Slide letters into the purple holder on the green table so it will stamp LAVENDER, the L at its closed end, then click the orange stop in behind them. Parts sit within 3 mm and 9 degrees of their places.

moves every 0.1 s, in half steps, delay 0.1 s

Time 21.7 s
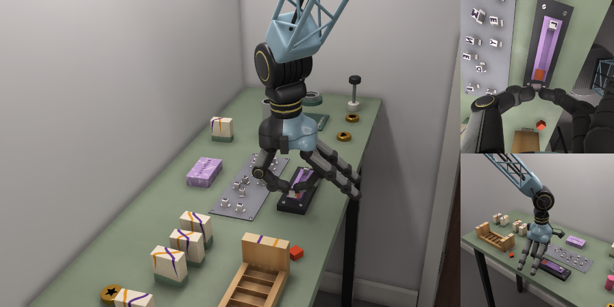C528 R522640463505600499596495474005t500484658i530626656m500512660r470626656e553489389

R502506499500520500500
hold
hold
R499504502497500495500
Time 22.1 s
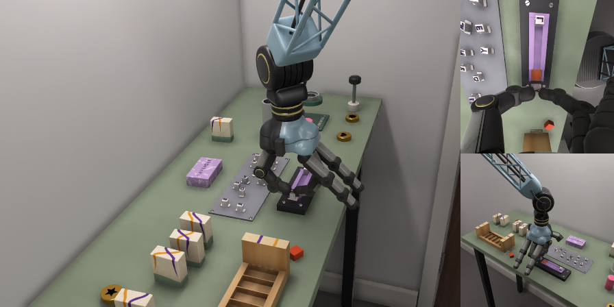C528 R522641462505600498592495462005t500484658i530626656m500512660r470626656e551491388

R500506506496500491500
R501506511496500491500
R505504512
R508502517
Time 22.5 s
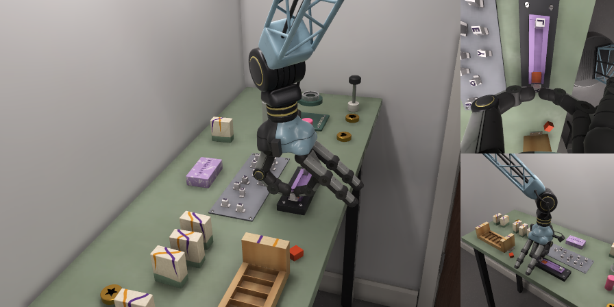C528 R523642464510599496592489462005t500484658i530626656m500512660r470626656e548494389

R508504519
R509504521
R510504523
R516504535
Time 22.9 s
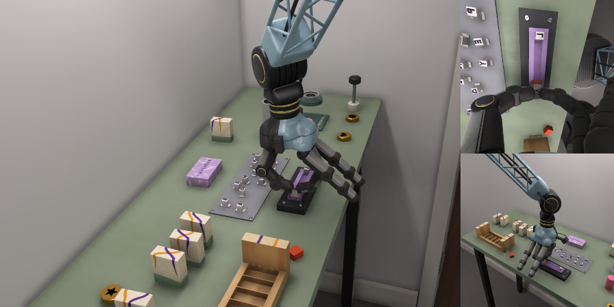C528 R524642468510599496592489462005t500484658i530626656m500512660r470626656e548495392

R519502544
R522502549
R522502551
R522502551
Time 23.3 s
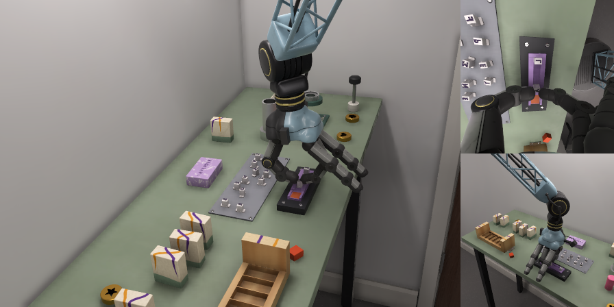C528 R528642477510599496592489462005t500484658i530626656m500512660r470626656e548496398

R521502547
R514502533
R508502517
hold
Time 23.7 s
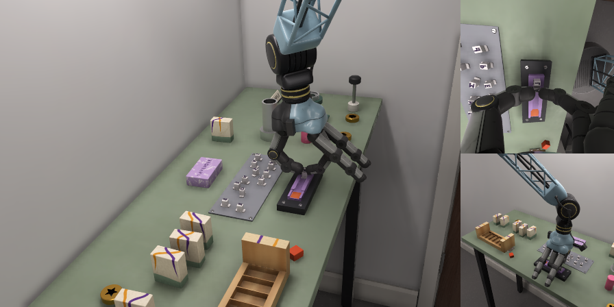C528 R531642485510599496592489462005t500484658i530626656m500512660r470626656e547497405

hold
R502502501
hold
Rt500503499m500495498
Rt500501499m500498499
Rt500499500m500501500
hold
Rt500499500m500502500
R500500500t500498500m500502500
Rt500496500m500504500
Rt500495500m500504500
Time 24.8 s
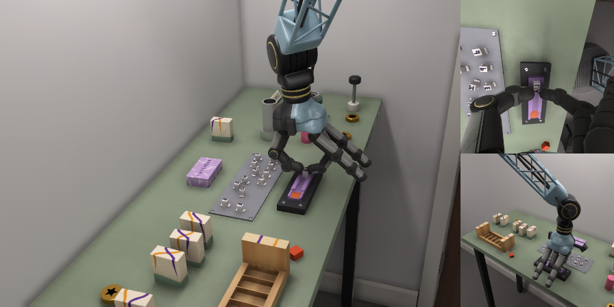C528 R532643486510599496592489462008t500483658i530626656m500514660r470626656e547497405

Rt500497500
Rt500499500i500499501m500502500r500499501
hold
R500498500
R500496500
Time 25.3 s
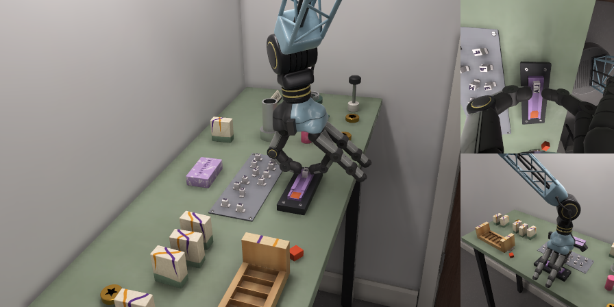C528 R532643486510599496592489462015t500479658i530625656m500518660r470625656e547497405

R500488500
R498480501
R479478515
R456480532501502498500
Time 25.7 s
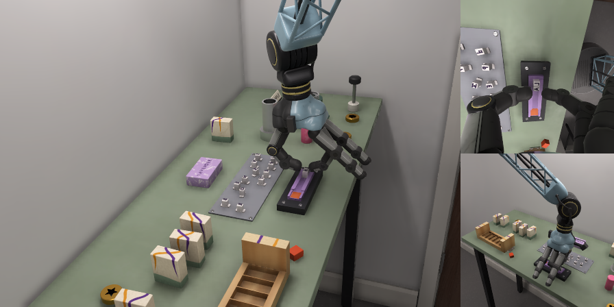C528 R531640486510599496592489462015t500479658i530625657m500518660r470625657e548496404

R429490552499502498500
R411500566499502498500
R408512567
R416520559498500499500
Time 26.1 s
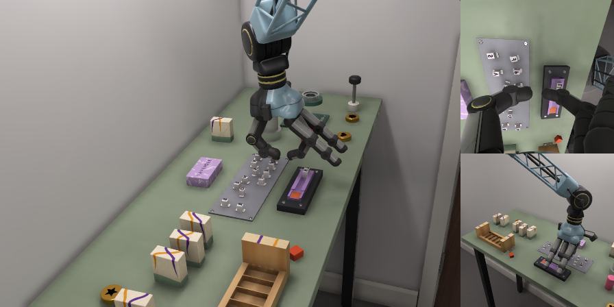C528 R518638495512599495591487461015t500479658i530625657m500518660r470625657e543504409

R439526542500500500500
R461532529500500500500
R482522512
R495508503
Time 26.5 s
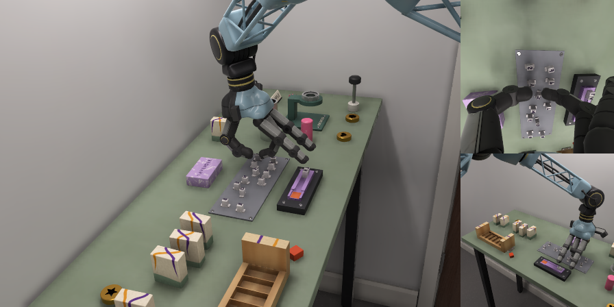C528 R504643505514599494591485461015t500479658i530625657m500518660r470625657e537517418

hold
hold
R500508500
R500514500
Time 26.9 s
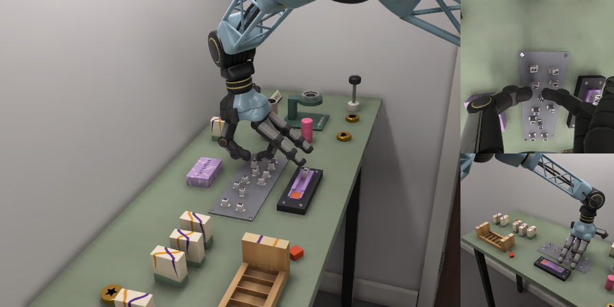C528 R504644506513599494591486461015t500479658i530625657m500518660r470625657e537518419

R500514500
R499510502
hold
R500502500
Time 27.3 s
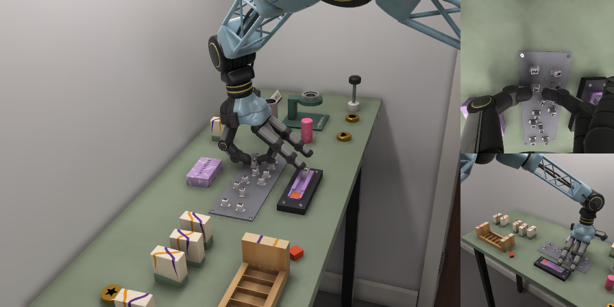C528 R504646506513599494591486461015t500479658i530625657m500518660r470625657e536519419

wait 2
Rt500503500m500498500
Rt500506500m500495500
hold
Rm500495500
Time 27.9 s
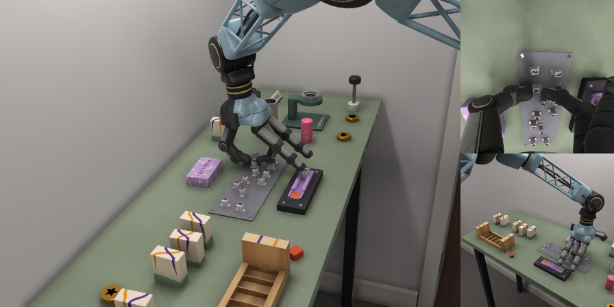C528 R504647506513599494591486461012t500481658i530625657m500516660r470625657e536520419

Rt500504500m500495500
Rt500501498i500499501m500495497r500499501
Rt500501498i500497503r500497503
Rt500503498i500496503m500494497r500496503
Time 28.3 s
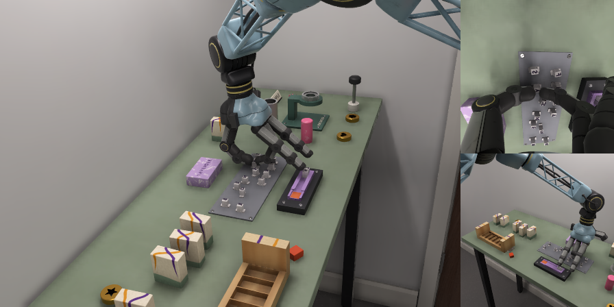C528 R504647506513599494591486461005t500485658i530625657m500513661r470625657e536519419

hold
Rt500504498i500498502m500494497r500498502
Rt500505498i500496503m500493497r500496503
Ri500505495r500505495
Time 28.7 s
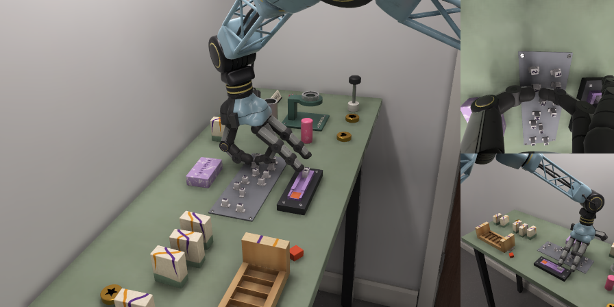C528 R504647506513599494591486461005t500484658i530621660m500512660r470621660e536519419

hold
Ri500507494r500507494
Ri500507494m500492496r500507494
Ri500507494r500507494
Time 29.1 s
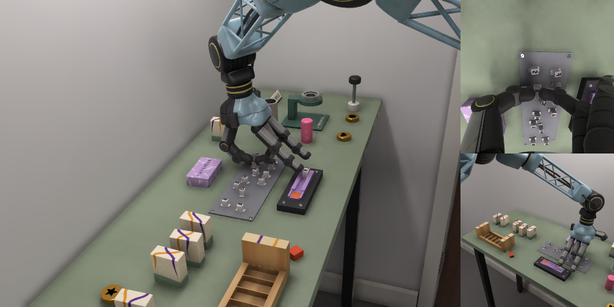C528 R504647506513599494591486461005t500484658i530620661m500513660r470620661e536519419

Ri500504496r500504496
hold
hold
hold
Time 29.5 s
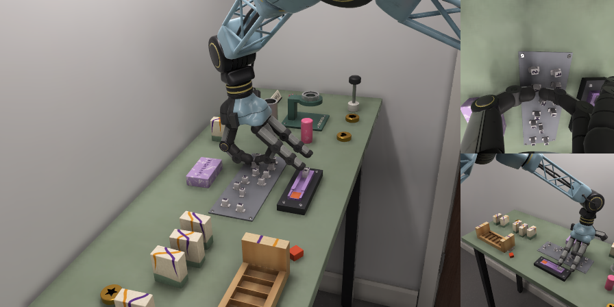C528 R504647506513599494591486461005t500484658i530624657m500513660r470624657e536519419

hold
R500494500
R502484499
R508472484501500502500
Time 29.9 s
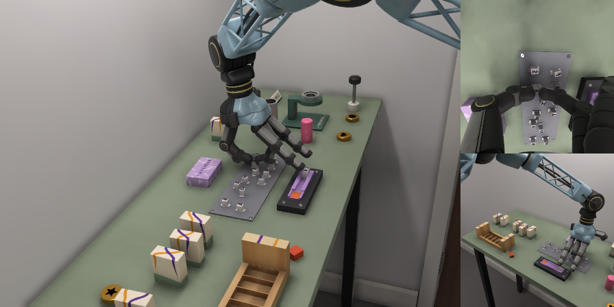C528 R504646506513599494591486461005t500484658i530623658m500512660r470623658e537519419

R515466465
R524468438501500502500
R534476418501500502500
R540484403501500504500
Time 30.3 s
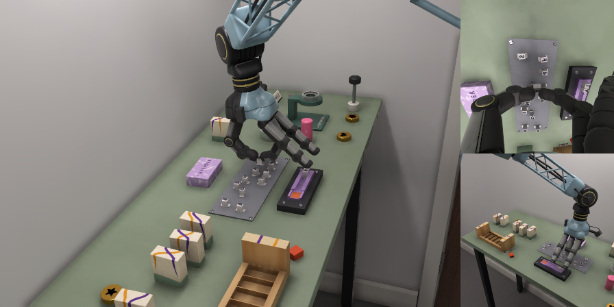C528 R507640496511599495591488461005t500484658i530623658m500512660r470623658e540511412

R543490398501498504500e531440421
R543498400501498502500e530448425
R539502405501500502500
R533506420
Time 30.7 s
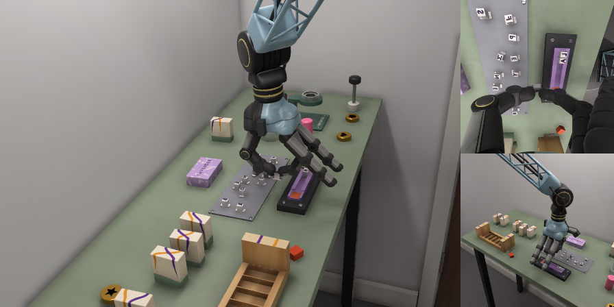C528 R516638475507600497592492461005t500484658i530623658m500512660r470623658e546497397

R529512437500498500500
R517516457500498500500
R511516474499500502500
R505510489
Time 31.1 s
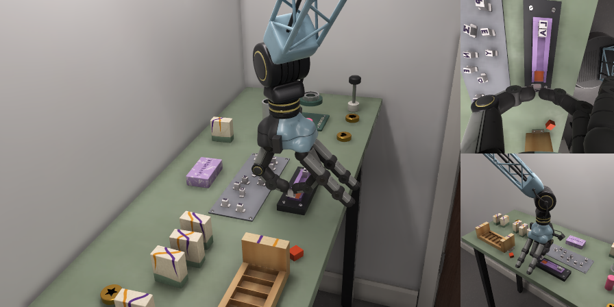C528 R522641463505600498592494462005t500484658i530623658m500512660r470623658e551491389

R503502497500500500500
R500500500
hold
hold
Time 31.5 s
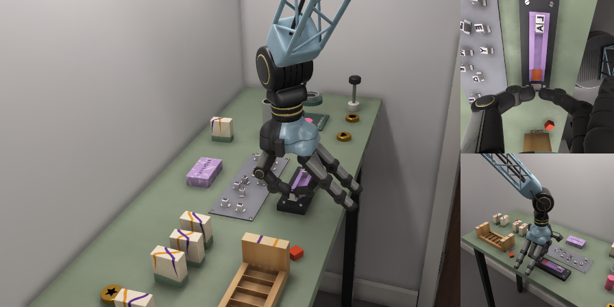C528 R522642462505600498592495462005t500484658i530623658m500512660r470623658e551491388

hold
R501500502497500495500
R502502507496500491500
R503504511
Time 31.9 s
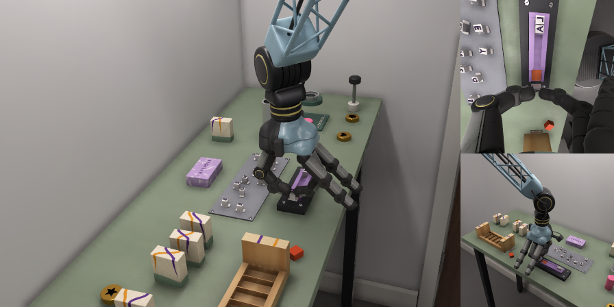C528 R522642463507600497592492462005t500484658i530623658m500512660r470623658e551492389

R505504512
R508502517
R508504519
R509506521
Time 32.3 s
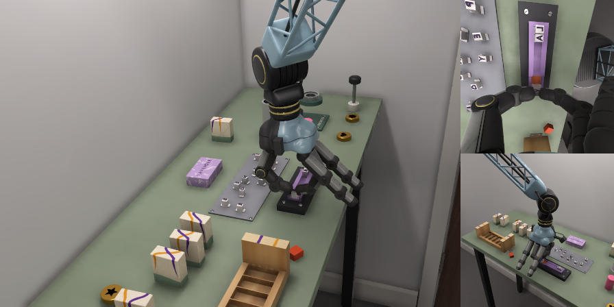C528 R524642466509600496592490462005t500484658i530623658m500512660r470623658e549494390

R510504523
R512502532
R517502539
R518502542
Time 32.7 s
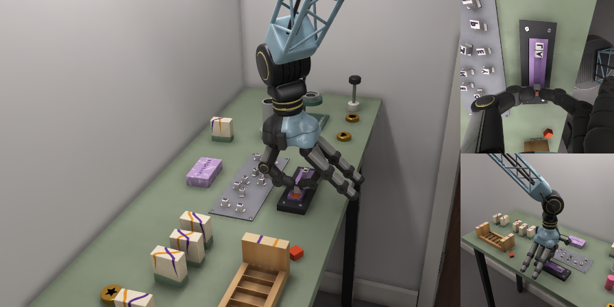C528 R526643471509600496592490462005t500484658i530623658m500512660r470623658e548494394

R520502542501500498500
R518502542
R516502541
R513502530
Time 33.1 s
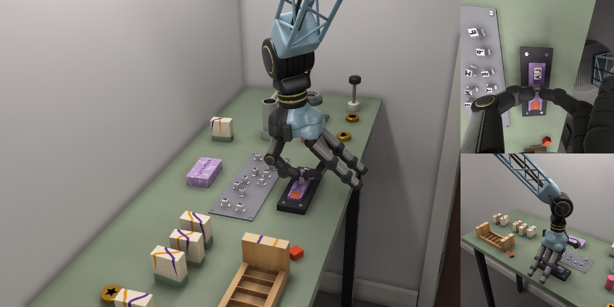C528 R529642480510599496592489462005t500484658i530623658m500512660r470623658e548496400

R508502517
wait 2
Rt500504498i500503497m500494497r500503497
Rt500501499i500501499m500498499r500501499
R500500500t500499500i500501500m500501500r500501500
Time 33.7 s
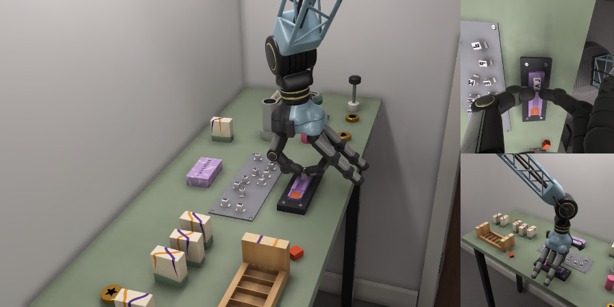C528 R531642483510599496592489462005t500484658i530623658m500512660r470623658e548496403

hold
Rt500498500i500501499r500501499
Ri500500501m500502500r500500501
Rt500496500i500498502m500504500r500498502
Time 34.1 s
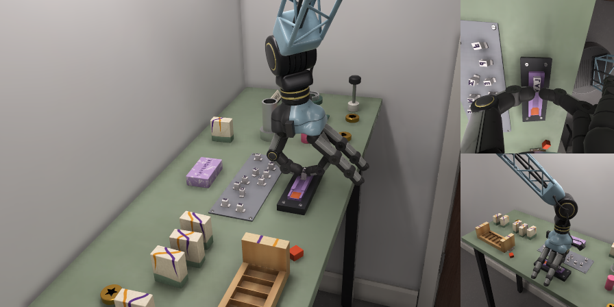C528 R531642483510599496592489462006t500484658i530623658m500513660r470623658e548496403

Ri500501500m500505500r500501500
Ri500501499r500501499
Rm500502500
Ri500502498r500502498
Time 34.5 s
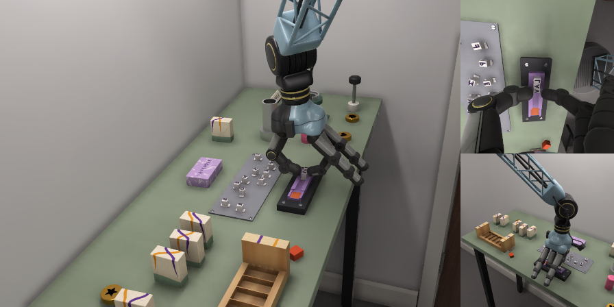C528 R531643484510599496592489462014t500480658i530622659m500517660r470623659e548496403

hold
R500496500
R500488500
R498480499
R482478499
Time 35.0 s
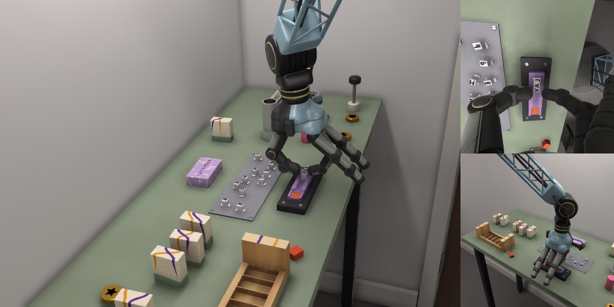C528 R531641484510599496592489462015t500480658i530624657m500518660r470624657e548496403

R461482500498504499500
R430490498498506499500
R409496499501506498500
R395502497501506498500
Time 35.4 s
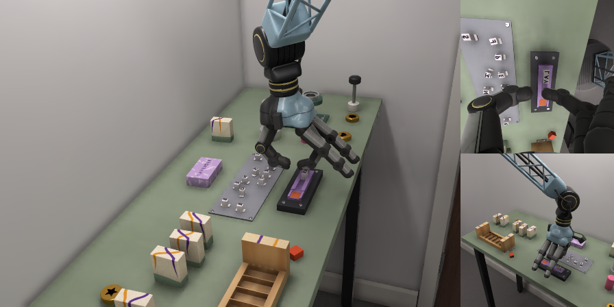C528 R522638483510599495591489460015t500480658i530624657m500518660r470624657e547497401

R396508495500506500500
R408514497499506502500
R424518499499506502500
R446524500
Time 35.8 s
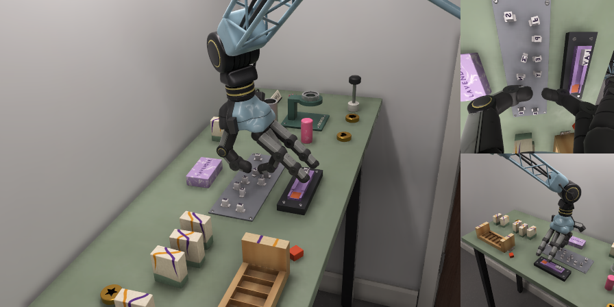C528 R501639482511599495589488456015t500480658i530624657m500518660r470624657e539508400

R467528500500502500500
R486518498
hold
R502500501499500502500
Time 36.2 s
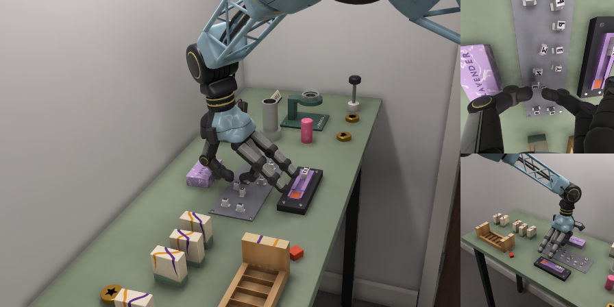C528 R493644482512599495588487454015t500480658i530624657m500518660r470624657e535515401

hold
hold
R500506500499502502500
R499514502499504502500
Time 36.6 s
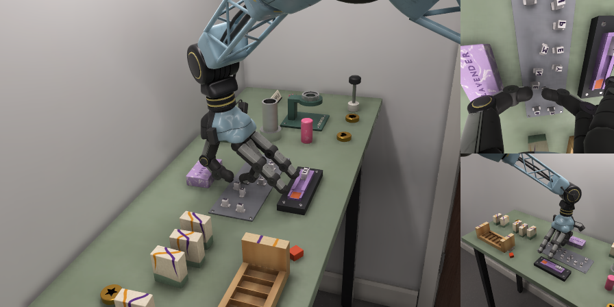C528 R493644482511599494588488454015t500480658i530624657m500518660r470624657e536514402

R501516502
R501510502
hold
R500500500
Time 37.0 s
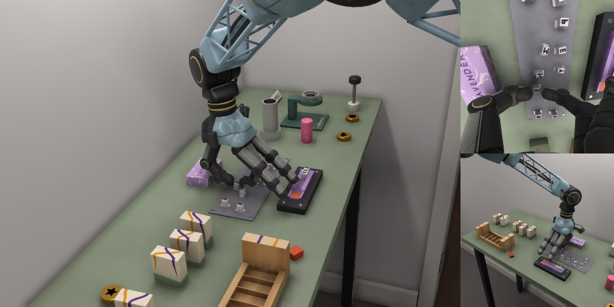C528 R493647482510599494587488452015t500480658i530624657m500518660r470624657e535516403

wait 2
Rt500504500m500497500
Rt500505500m500495500
Rt500505500
Rt500504500m500495500
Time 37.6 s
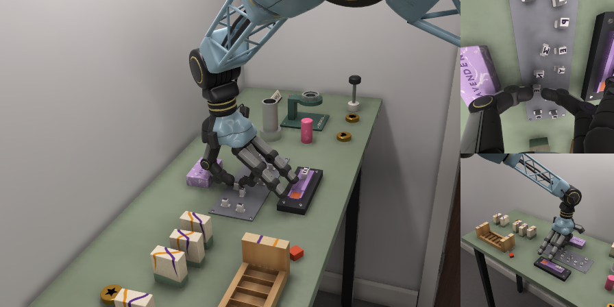C528 R493647482510599494587488452011t500482658i530624657m500516660r470624657e535516403

Rt500504500m500495500
Rt500499500m500499500
Rt500501498i500498502m500495497r500498502
Rt500503498i500496504m500494497r500496504
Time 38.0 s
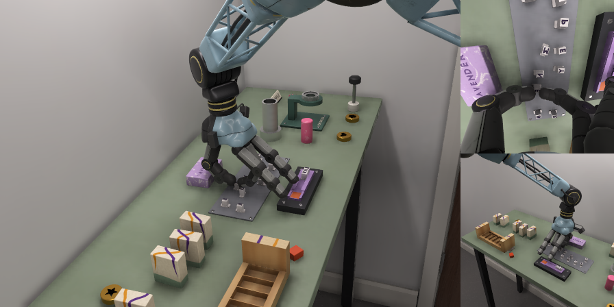C528 R493646483510599494587488452005t500485658i530624657m500513661r470624657e535515403

Ri500495504r500495504
Rm500494497
Rt500504498m500493497
Rt500505497i500497502m500492496r500497502
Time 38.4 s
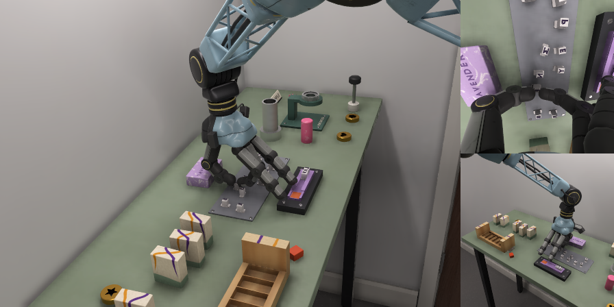C528 R493646483510599494587488452005t500484658i530619661m500512660r470619661e535515403

Ri500496503r500496503
Ri500508494r500508494
hold
hold
hold
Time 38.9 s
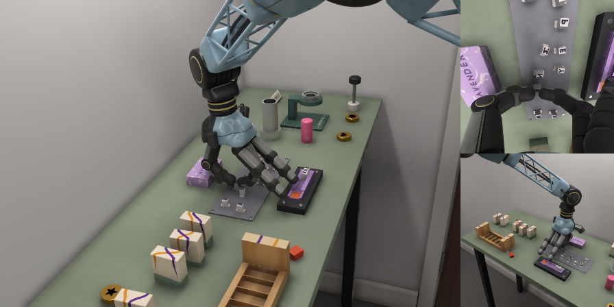C528 R493646482510599494587488452005t500484658i530624657m500512660r470625657e535515403

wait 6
R500494500
R505484497
R522468485502496501500
R545456468501494502500e527446460
R572462446503492505500e543426447
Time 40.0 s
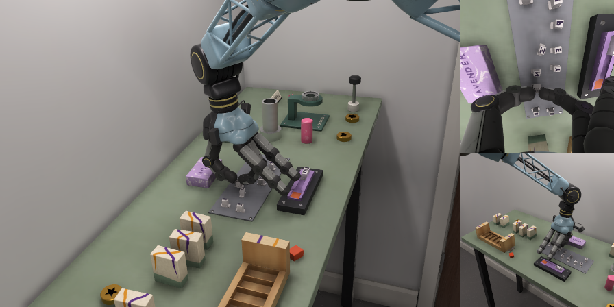C528 R495643481510599495588488453005t500484658i530624657m500512660r470624657e537512401

R592478433503492505500e551418447
R596494432503490505500
R586504440501492502500
R563516457501494502500
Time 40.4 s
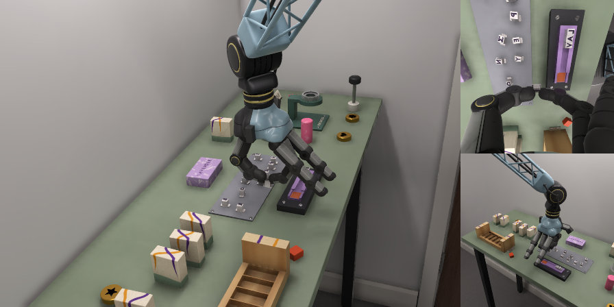C528 R512638469506600497591494459005t500484658i530624657m500512660r470624657e547496391

R540520473502496501500
R518516486500496500500
R503506495
hold
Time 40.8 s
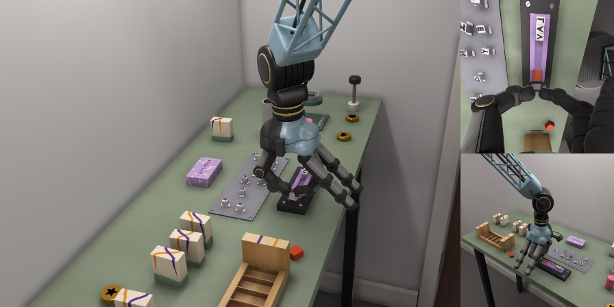C528 R522641462504600499592496462005t500484658i530624657m500512660r470624657e551490388

hold
R501502502498502493500
R502502507495502486500
R503502511
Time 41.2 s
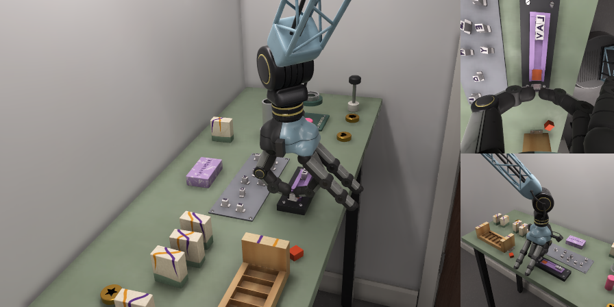C528 R522641462506600498592494462005t500484658i530624657m500512660r470624657e551491388

R505502514
R508502517
R508506519
R508506523
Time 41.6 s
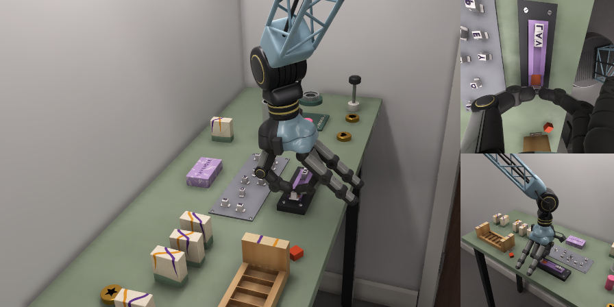C528 R523642465510599496592489462005t500484658i530624657m500512660r470624657e548494390

R510502525
R511500528
R514500533
R516498535
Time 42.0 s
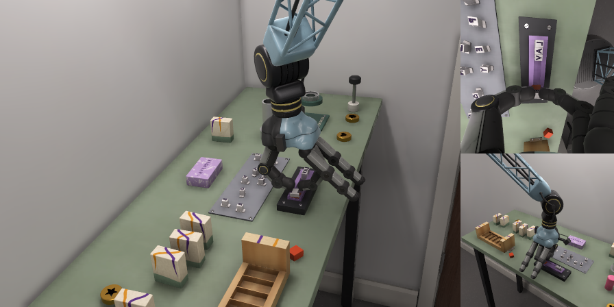C528 R525643470510599496592489462005t500484658i530624657m500512660r470624657e548495394

R516498535
R516500533
R512500532
R510500525
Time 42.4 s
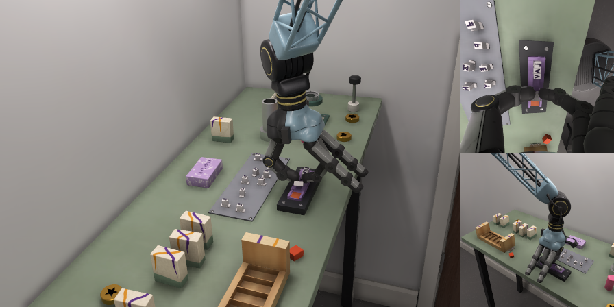C528 R529643478510599496592489462005t500484658i530624657m500512660r470624657e548496399

R505500514
hold
hold
R502498501
